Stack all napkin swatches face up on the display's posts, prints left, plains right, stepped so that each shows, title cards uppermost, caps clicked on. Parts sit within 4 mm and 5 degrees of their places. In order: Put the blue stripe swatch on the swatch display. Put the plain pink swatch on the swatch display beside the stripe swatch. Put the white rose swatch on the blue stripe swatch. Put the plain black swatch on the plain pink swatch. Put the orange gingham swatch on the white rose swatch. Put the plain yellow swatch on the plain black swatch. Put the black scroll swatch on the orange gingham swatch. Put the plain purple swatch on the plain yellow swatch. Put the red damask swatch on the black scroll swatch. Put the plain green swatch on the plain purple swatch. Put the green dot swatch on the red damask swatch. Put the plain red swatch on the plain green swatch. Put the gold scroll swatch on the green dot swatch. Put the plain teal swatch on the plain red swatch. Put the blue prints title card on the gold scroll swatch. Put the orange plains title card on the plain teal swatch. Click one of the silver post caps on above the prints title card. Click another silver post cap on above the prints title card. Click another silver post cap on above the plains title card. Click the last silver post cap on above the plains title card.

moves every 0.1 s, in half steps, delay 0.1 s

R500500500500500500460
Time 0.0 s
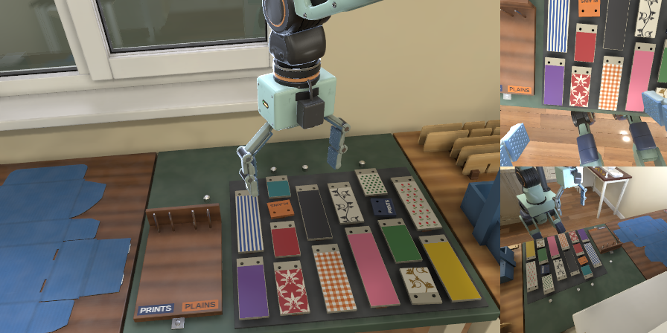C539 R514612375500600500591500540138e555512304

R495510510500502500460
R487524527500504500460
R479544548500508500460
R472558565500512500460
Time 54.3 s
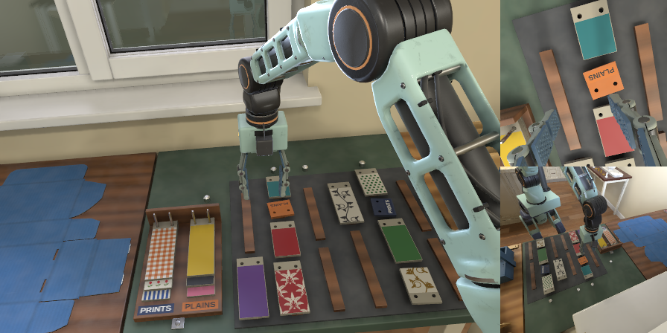C539 R504656419500600499600500508068e534541349

R594520533502502499500
R592518534
R592518534
R593520536
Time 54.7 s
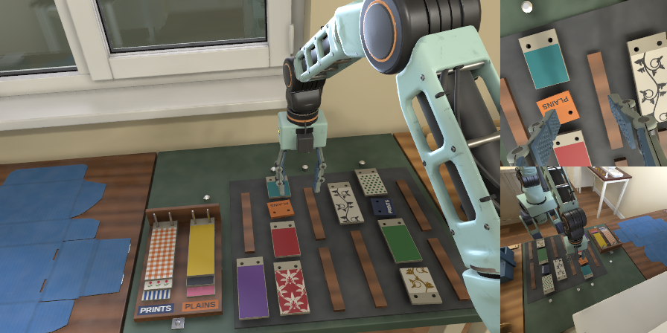C539 R524660426500600500600500507068e543543354

R590520535
R583520531
R561520521
R540518513
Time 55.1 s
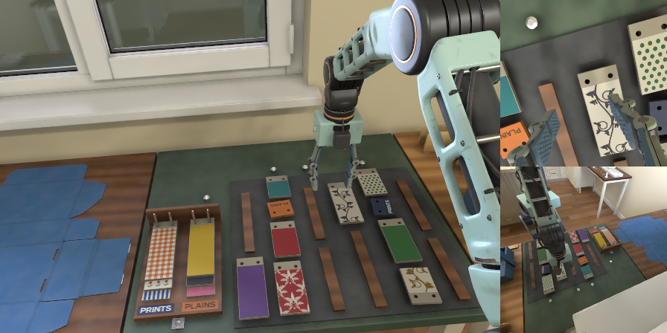C539 R544664434499600500600501507068e552547360

R517510507
hold
hold
hold
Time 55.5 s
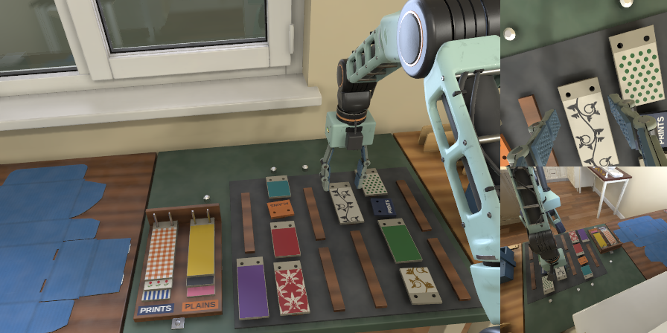C539 R549667435500600500600500507068e554549362

R500516500
R499530498
R499528498
R500514500
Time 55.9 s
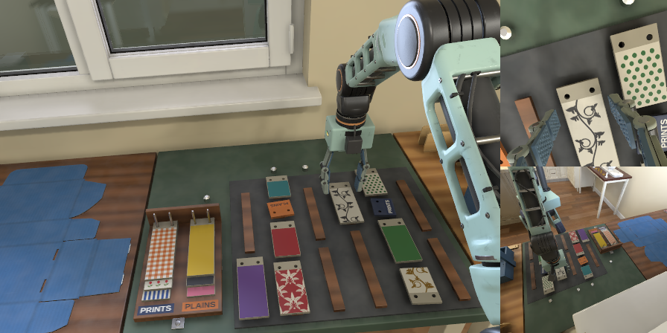C539 R549670435500600500600500507068e554550363

hold
hold
R500500500500500500478
hold
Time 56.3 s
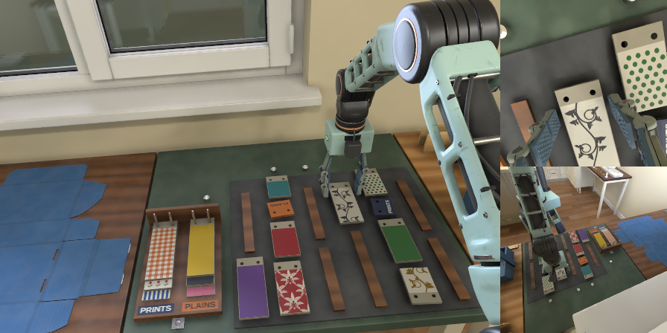C539 R549672435500600500600500507068e554551363

hold
hold
hold
hold
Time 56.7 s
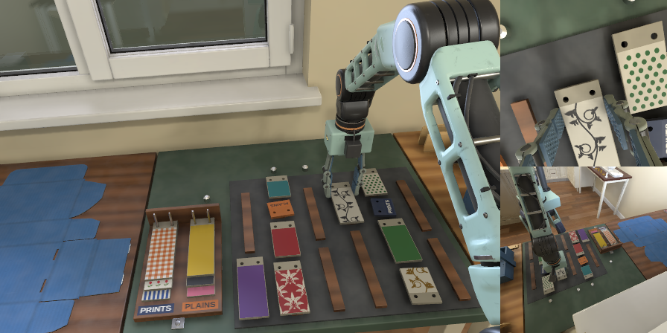C539 R549672435500600500600500507055e554551363

R500496500
R497474499
R488448495
R462430487
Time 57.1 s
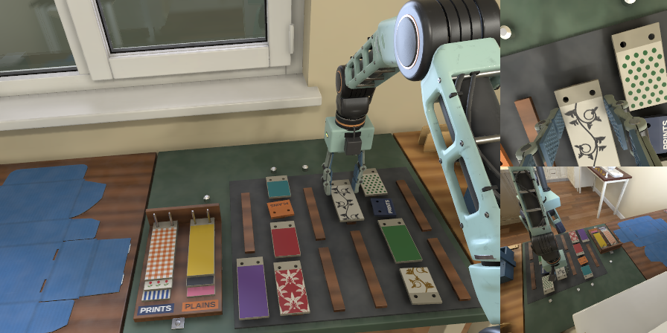C539 R548668435500600500600500507055e554550363

R437432480
R414452474
R401476470
R396490468
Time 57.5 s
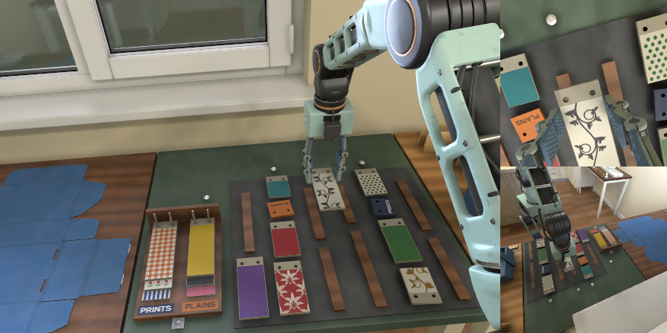C539 R533656431500600500600500507055e548542356

R396496468
R394496468
R394496468
R396496468
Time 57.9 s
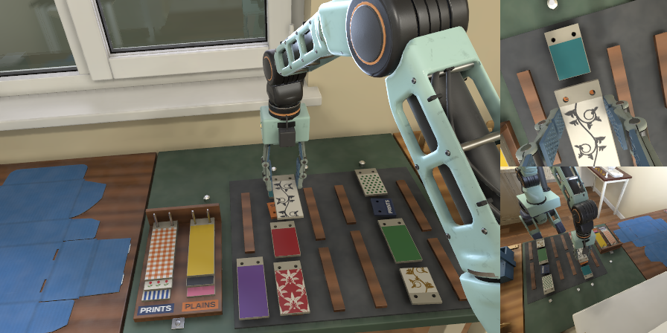C539 R510655424500600500600500507055e538542351

R395498466
R395498466
R396496468
R394496470498498501500
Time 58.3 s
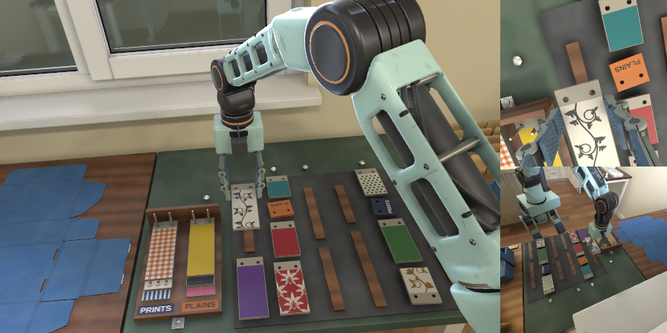C539 R487654416500600500600500507055e527544348

R394496468
R394496468
R396496468
R398500469
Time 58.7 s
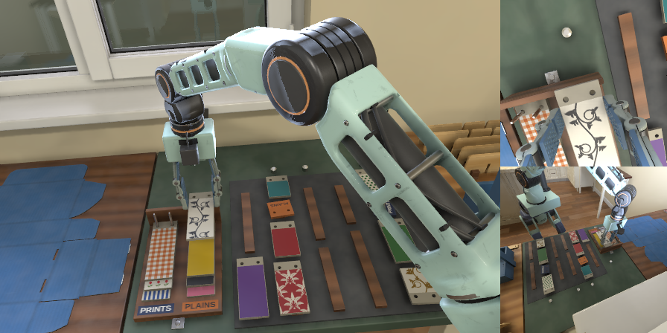C539 R463653409501600500600499508055e516551346

R405506471
R428514478
R457522488
R482516495
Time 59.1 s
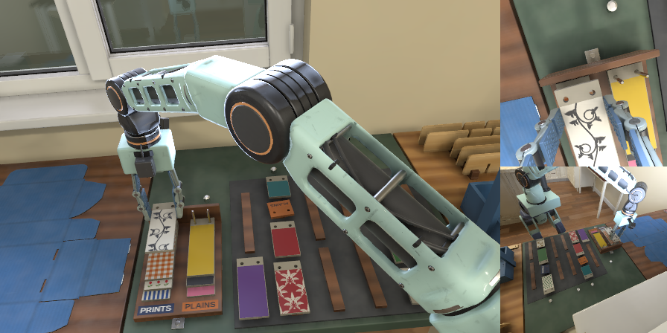C539 R445655404501600500600499508055e505561344

hold
R500498500
hold
hold
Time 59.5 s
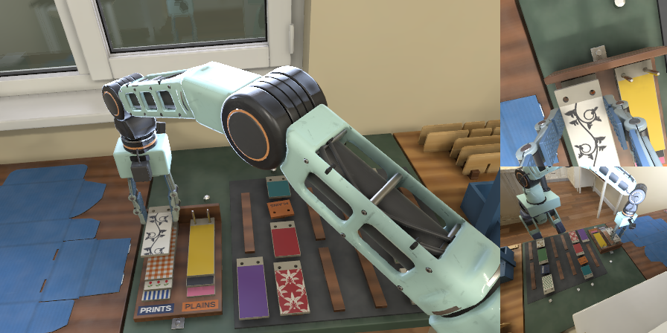C539 R443657403500600500600500508055e504563344

R500502500
R501504502
R501508502
R500510500
R500510500
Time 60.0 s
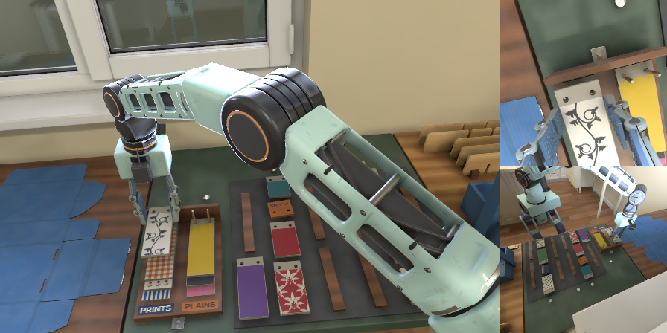C539 R443657404500600500600500508055e504564344

R500506500
hold
hold
R500510500
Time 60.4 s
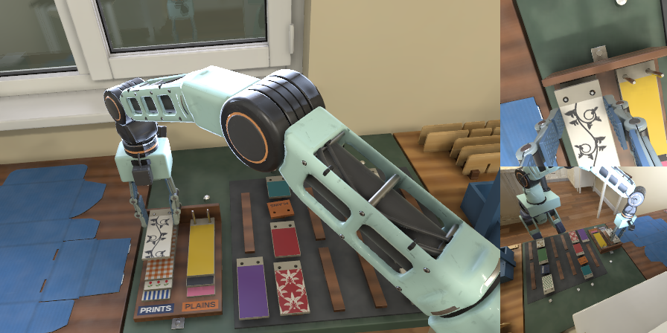C539 R443659404500600500600500508055e504564344

R500524500
R500532500
R500532500
R500524500
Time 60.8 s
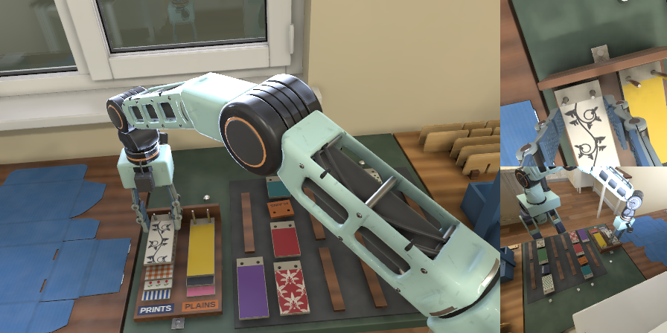C539 R444664404500600500600500508055e503566345

R500514500500500500513
hold
hold
hold
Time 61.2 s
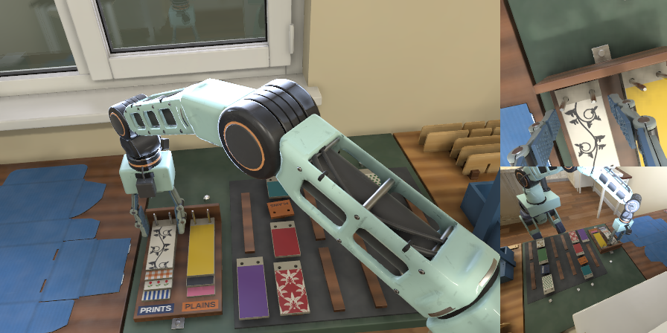C539 R444667404500600500600500508068e503568345

R500496500
R500480500
R500456500
R502428499
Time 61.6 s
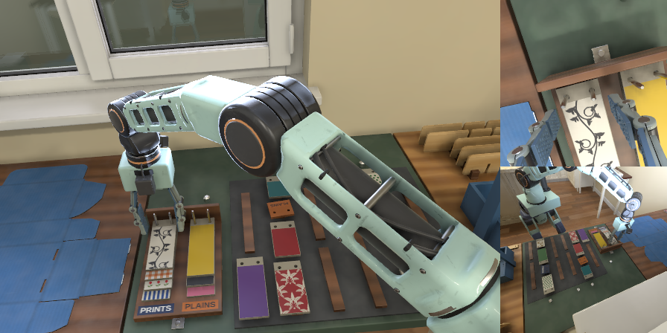C539 R443664404500600500600500508068e503567345

R511418495
R540450479
R568494462
R582516454
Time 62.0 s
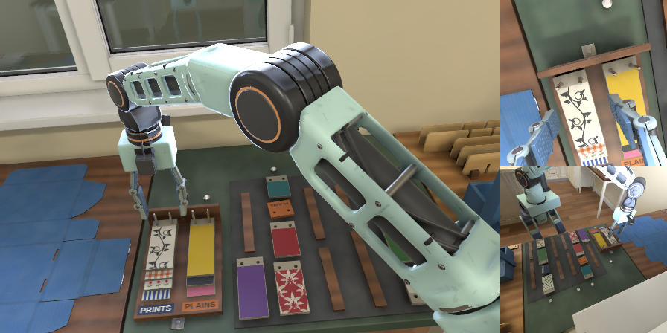C539 R449651401500600500600500508068e507556342

R584522453
R584524453499502498500
R586526452
R586524454
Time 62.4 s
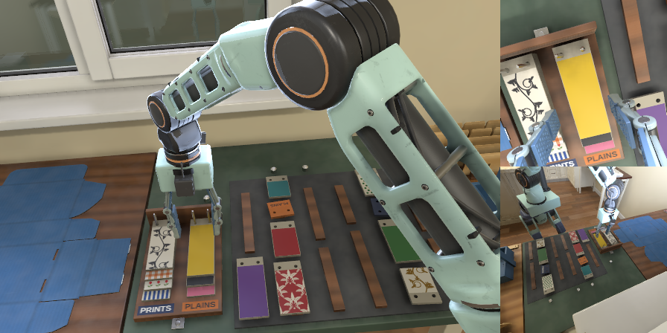C539 R468656390500600500600500507068e517540335

R584524455
R581528456
R572532461
R548532472
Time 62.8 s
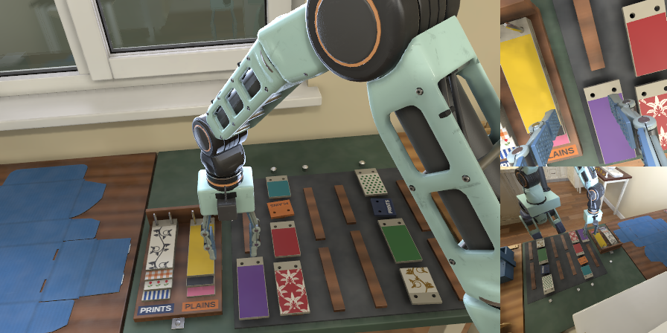C539 R486662380500600500600500506068e525531331

R527528485
R511518495
hold
hold
